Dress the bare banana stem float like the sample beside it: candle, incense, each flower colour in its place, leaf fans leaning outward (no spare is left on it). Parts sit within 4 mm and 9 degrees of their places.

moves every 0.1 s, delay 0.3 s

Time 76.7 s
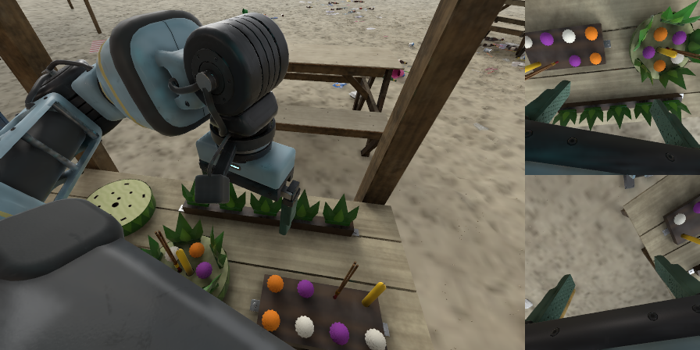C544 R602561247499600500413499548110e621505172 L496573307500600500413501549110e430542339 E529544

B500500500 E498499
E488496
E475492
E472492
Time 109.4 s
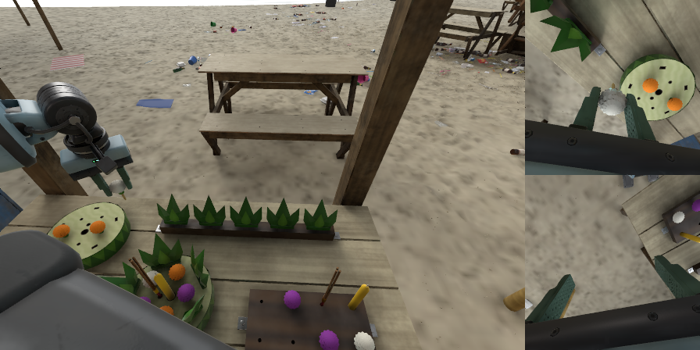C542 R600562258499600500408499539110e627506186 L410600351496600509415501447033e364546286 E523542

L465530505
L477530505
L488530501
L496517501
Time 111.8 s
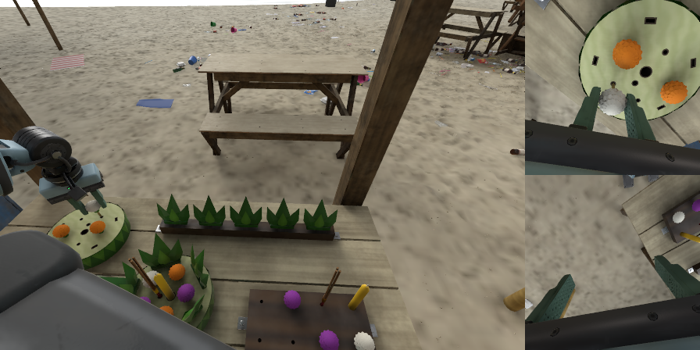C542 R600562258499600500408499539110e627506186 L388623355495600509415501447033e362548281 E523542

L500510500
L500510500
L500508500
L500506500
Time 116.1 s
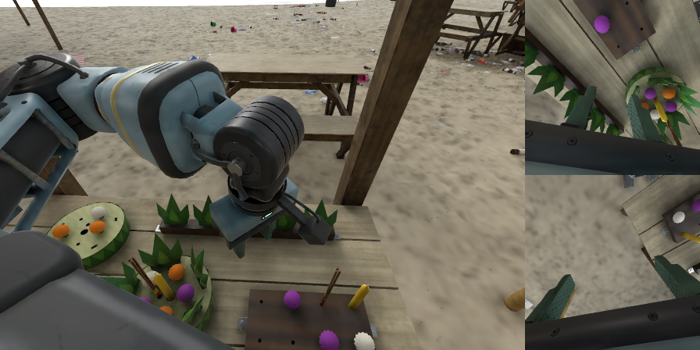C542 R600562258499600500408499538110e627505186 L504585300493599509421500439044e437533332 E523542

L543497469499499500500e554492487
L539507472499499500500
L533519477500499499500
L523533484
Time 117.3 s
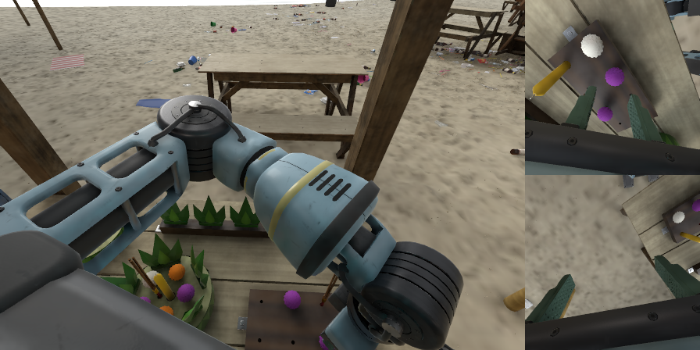C542 R600562258499600500408499539110e627506186 L533617280493599508423500436044e478548324 E523542

L500502500
L500500500
hold
hold
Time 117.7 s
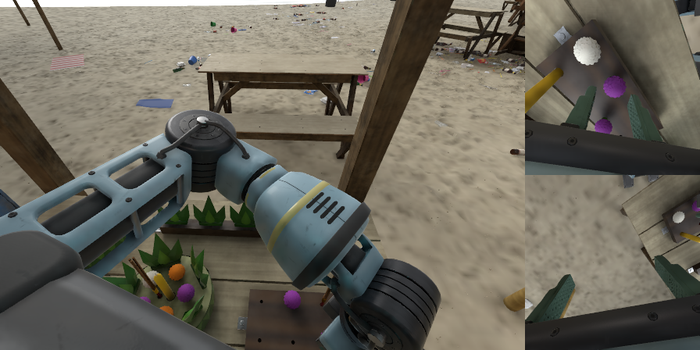C542 R600562258499600500408499539110e627506186 L533622280493599508423500436044e478551324 E523542

L499503500
L498507500
L497511500
L497514500
L498516500e502505499
L500517500
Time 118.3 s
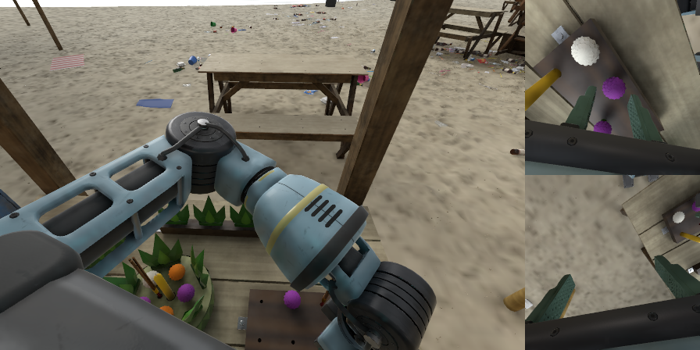C542 R600562258499600500408499539110e627506186 L532626280493599508423500436044e478553324 E523542

L500513500
L500508500
L500504500
hold
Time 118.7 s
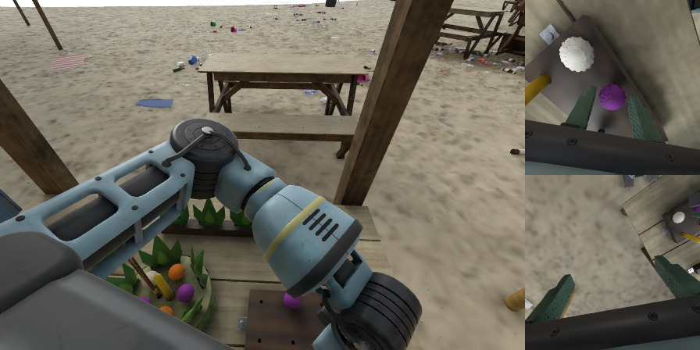C542 R600562258499600500408499539110e627506186 L531632280493599508423500436044e478555323 E523542

hold
L500500500501500500497
hold
L500500500500500500497
hold
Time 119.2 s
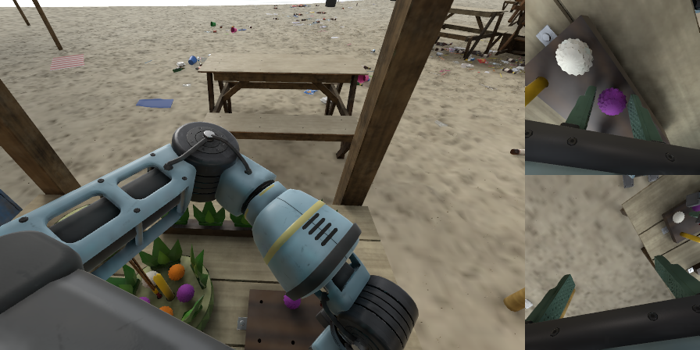C542 R600562258499600500408499539110e627506186 L531632280493599508423500436041e478556323 E523542

L500500500500500500497
hold
L500500500500500500497
hold
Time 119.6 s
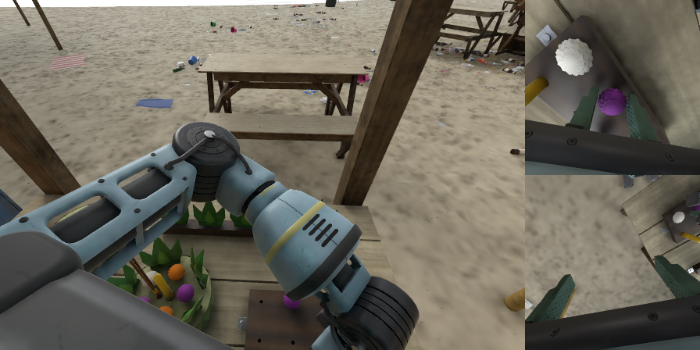C542 R600562258499600500408499539110e627506186 L531632280493599508423500436035e478556323 E523542

L500500500500500500497
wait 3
L500492500
L500482500
L500468500
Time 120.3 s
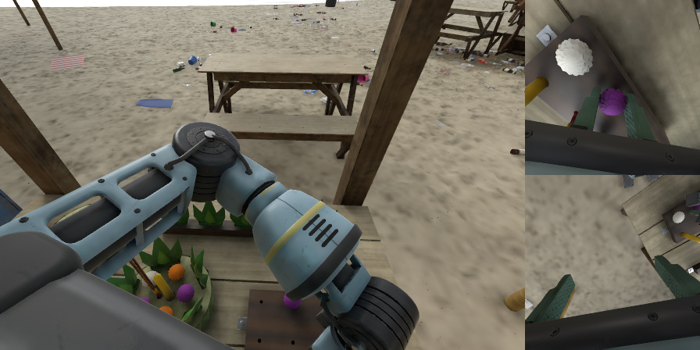C542 R600562258499600500408499539110e627506186 L531632280493599508423500436033e478556323 E523542

L500457500500499500500
L499450500500498500500
L497448502499497500500
L492448505499496500500
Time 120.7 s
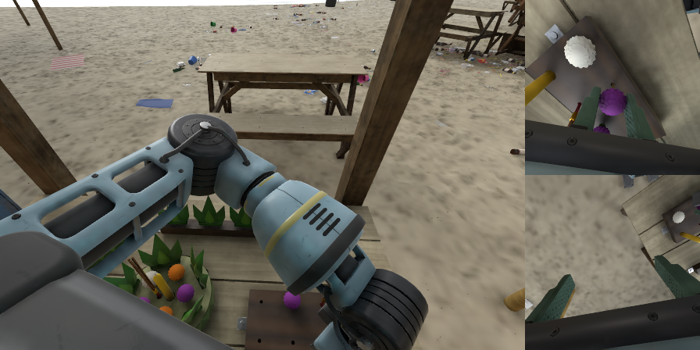C542 R600562258499600500408499539110e627506186 L531622280494599509423501436033e477548324 E523542

L487450508500494501500
L480454512500493501500
L473460517500491500500
L465469522500490500500
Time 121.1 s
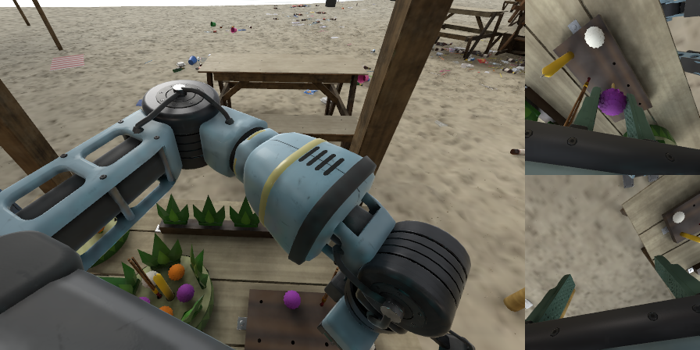C542 R600562258499600500408499539110e627506186 L528597282493599508427500431033e472536326 E523542

L460478525500489500500e450487509
L457487527500487500500e447492506
L455494528500486501500e443501505
L455501529499487501500e442505501
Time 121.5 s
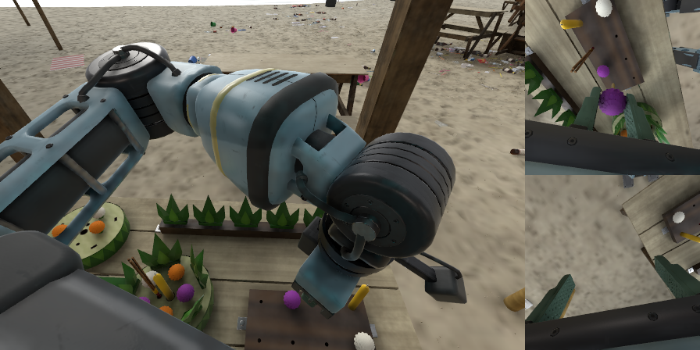C542 R600562258499600500408499539110e627506186 L516583290492599507437501423033e453528330 E523542

L455505528499487501500
L455506528500486500500
L455507527500486500500
L454507526500487501500
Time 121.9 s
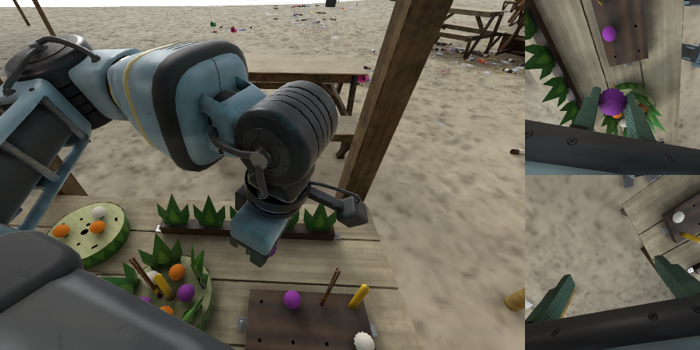C542 R600562258499600500408499538110e627506186 L494582304491600504456500410033e428530331 E523542

L453507526500487501500
L453507525501486500500
L453507524501486500500e454509473
L453507523500487501500e457506471
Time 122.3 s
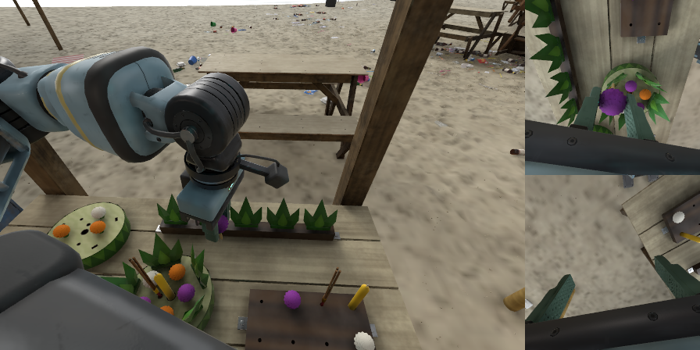C542 R600562258499600500408499539110e627506186 L474585316490600502475499403033e403536324 E523542

L452506522500487500500
L452506521500486500500
L451507520500486501500
L451507519500487501500
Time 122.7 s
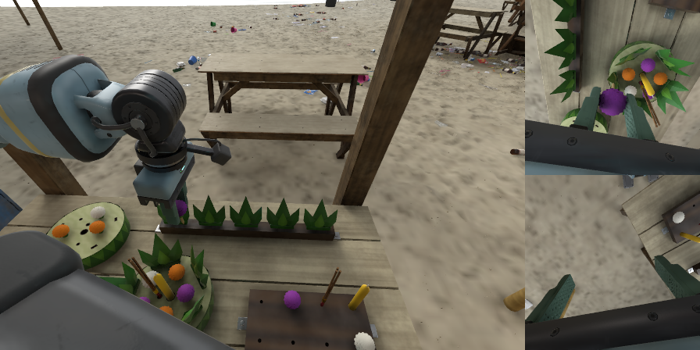C542 R600562258499600500408499539110e627506186 L456588325490599500493499400033e383540311 E523542

L450507518500487500500
L450507517500486500500
L450506516500486500500
L450506515501487501500
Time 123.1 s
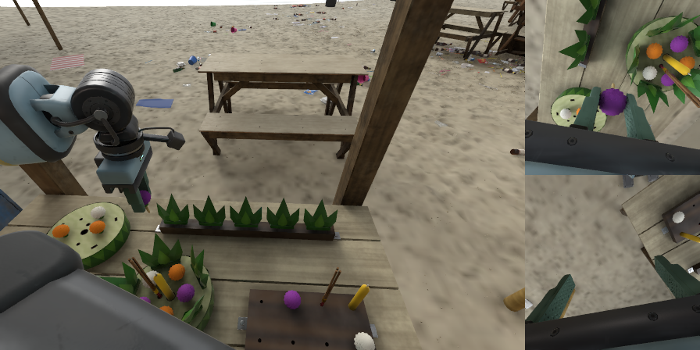C542 R600562258499600500408499539110e627506186 L432591335490600498517499401033e371544297 E523542

L450508514500488501500
L450509514500489500500
L450510515500489500500
L451514515501491500500
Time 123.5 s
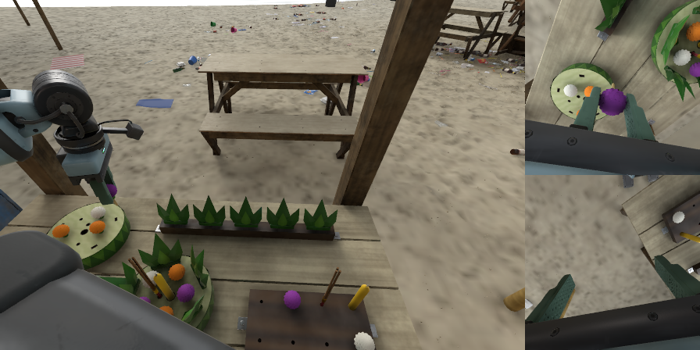C542 R600562258499600500408499539110e627506186 L410594342491599496536499407033e364546286 E523542

L452518514501493501500e495504491
L456524513500494501500e497504495
L461530511500496500500e499503499
L471533509501497500500
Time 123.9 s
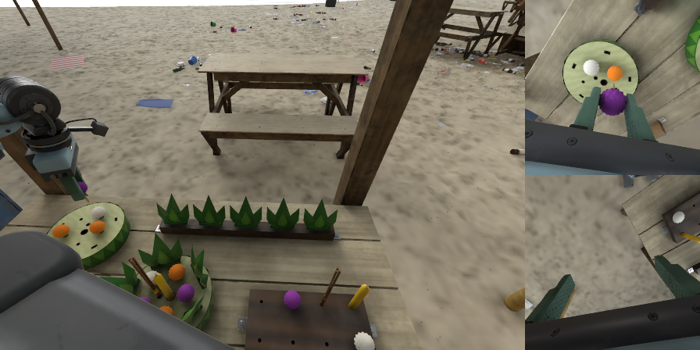C542 R600562258499600500408499538110e627506186 L391599347492600495548499412033e362547280 E523542

L481534506
L491526503
L497517501
L500508500
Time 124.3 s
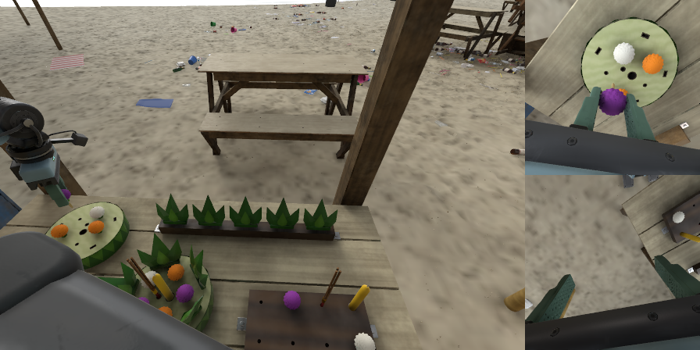C542 R599561258499600500408499539110e627506185 L375612352492600494553499415033e362547281 E523542

hold
hold
hold
L501502500
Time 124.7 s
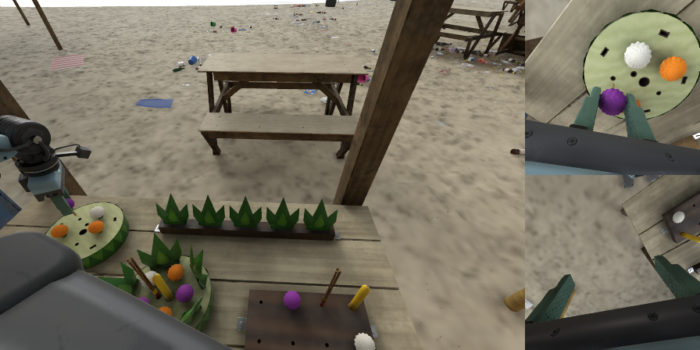C542 R599561258499600500408499539110e627506186 L374618352492600495553500415033e362547281 E523542

L501504501500500501500
L501505501501500501500
L501505501
L500506500
L500506500
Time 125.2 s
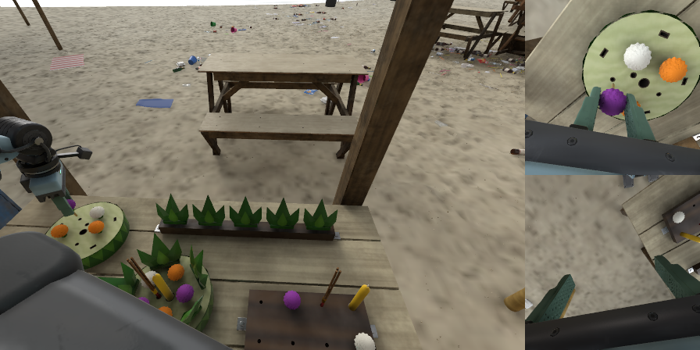C542 R599561258499600500408499539110e627506186 L374619352491599495553500415033e362548282 E523542

L500506500
L500506500
L500507500
L500508500
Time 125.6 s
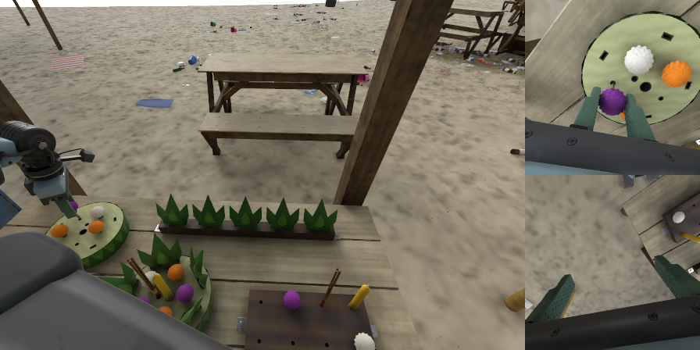C542 R599561258499600500408499539110e627506186 L374622352491600496553501415033e362548282 E523542

L500510500
L499510500
L499508500
L500506500
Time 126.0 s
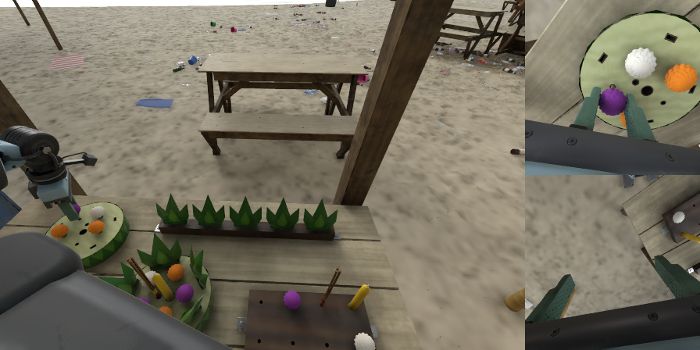C542 R599561258499600500408499539110e627506186 L374625352491600496553501415033e363548283 E523542

hold
hold
hold
L500500500500500500511
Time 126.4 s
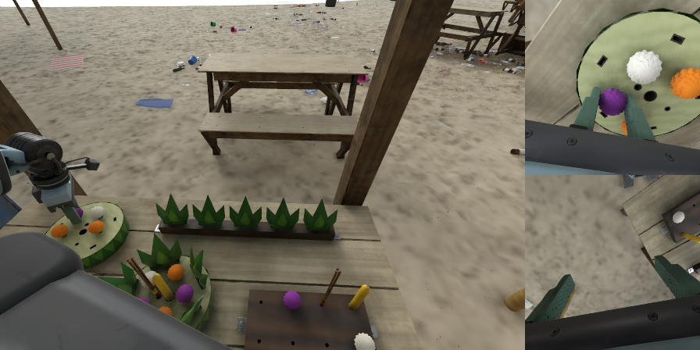C542 R599561258499600500408499539110e627506186 L374629352491600495553501415033e363548284 E523542

hold
hold
hold
hold
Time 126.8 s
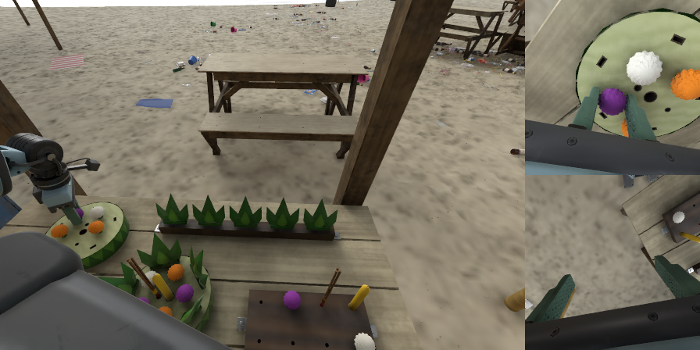C542 R599561258499600500408499539110e627506186 L374629352491600496553501415044e363548284 E523542

hold
L501492501
L503482501
L506468500
L511457499500499500500
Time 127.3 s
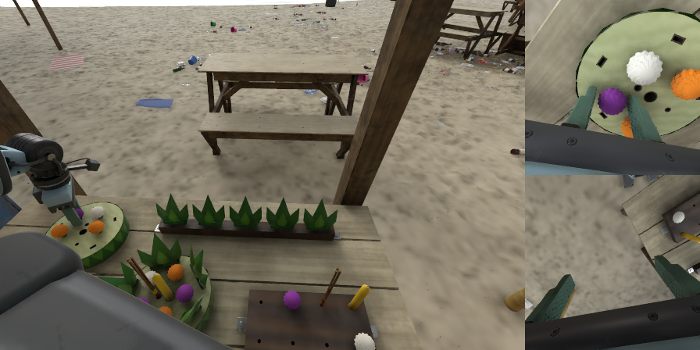C542 R599561258499600500408499539110e627506185 L374626353491600496553501415044e363548283 E523542

L522456494500496500500
L533462490500494500500
L541469486500491500500
L546476484499487500500
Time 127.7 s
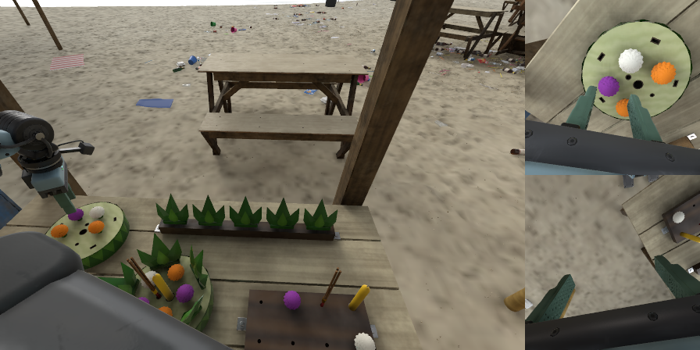C542 R599561258499600500408499539110e627506186 L380611352491600496555501417044e362547281 E523542

L549482483499484500500
L549486482500483500500
L547490482500482500500
L545492483499481499500
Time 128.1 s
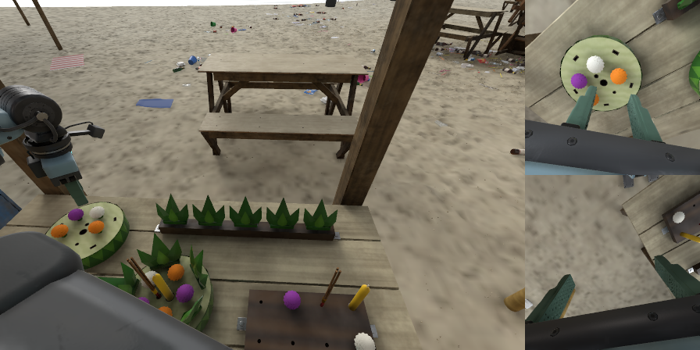C542 R599561258499600500408499539110e627506186 L399599345492599494570501428044e363546282 E523542

L545493484499480499500
L545495483500480500500e510497520
L545496483500481500500e511494521
L545496483500481499500e514494523
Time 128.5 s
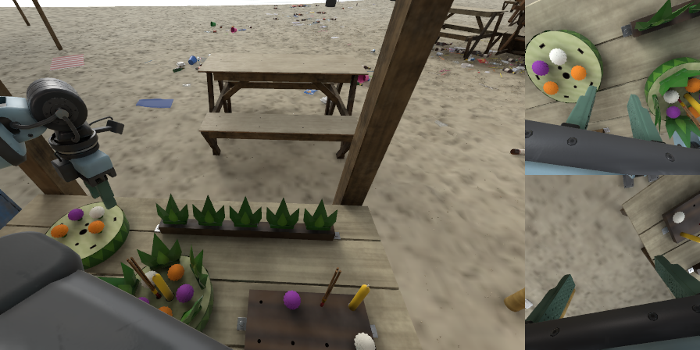C542 R599561258499600500408499539110e627506186 L419595337494599492587501450044e366546289 E523542

L544498483500480499500e517496524
L544498483500480499500e519495525
L545498483500481499500
L545499483500481499500
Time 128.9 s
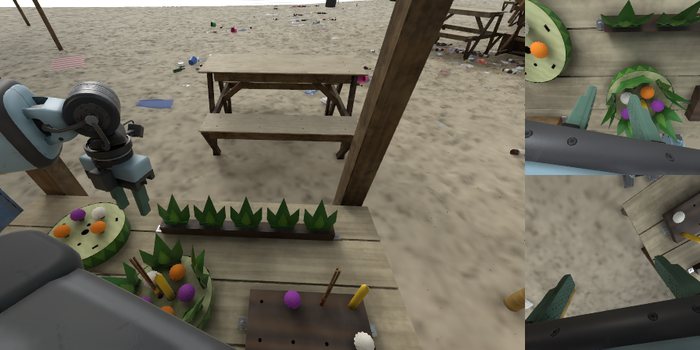C542 R600562258499600500408499538110e627506186 L439595329496599490597501478044e372544299 E523542

L545500483500480500500
L545501483499480500500
L545502483500480499500e532493526
L544503483500481499500
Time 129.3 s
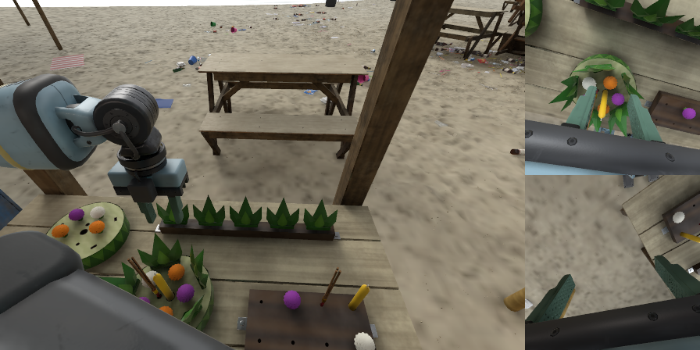C542 R599562258499600500408499539110e627506186 L461594320500599490599501510044e383542311 E523542

L544504483500481499500
L545505483500480499500
L546507483500480499500
L546510482500481499500e548498518
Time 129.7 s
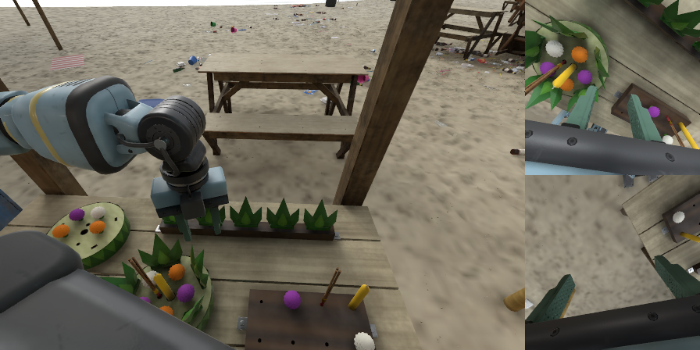C542 R600562258499600500408499539110e627506186 L480596313503599490592501538044e399540323 E523542

L547514482500482500500e552500516
L548519482500484500500e554505513
L545527483500487499500e552513509
L540532485500490499500e546517505
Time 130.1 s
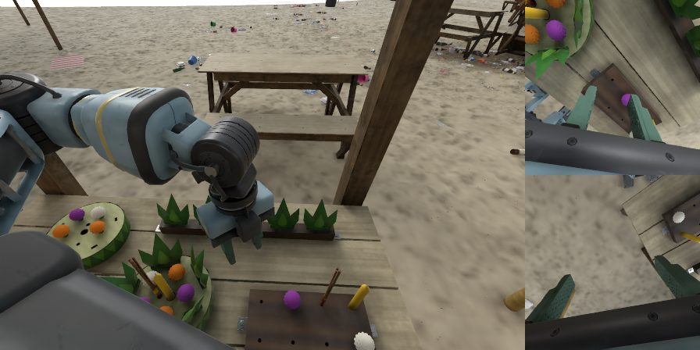C542 R600562258499600500408499539110e627506186 L498600306506599492580501560044e421540331 E523542

L528537489500493499500
L518536493500496499500
L509529497
L503518500
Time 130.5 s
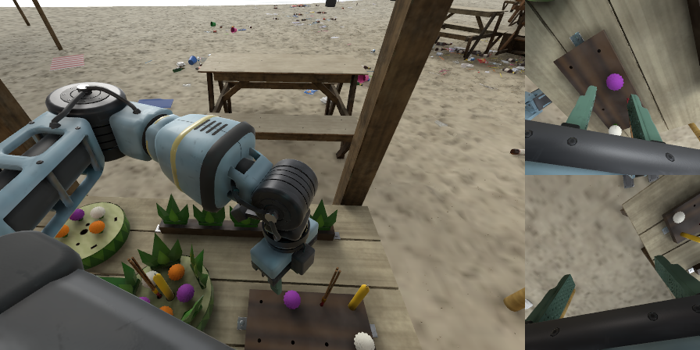C542 R600562258499600500408499538110e627506186 L515613299507599492570501572044e441546333 E523542

L501508500
hold
hold
L499505501501498500500
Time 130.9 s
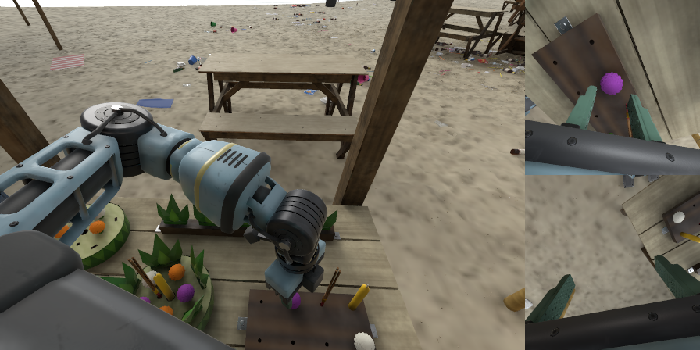C542 R600562258499600500408499539110e627506186 L518622298508599492569501573044e444552333 E523542

L498511501501497500500
L498518500501497500500
L498522500501497500500
L499519499500498500500
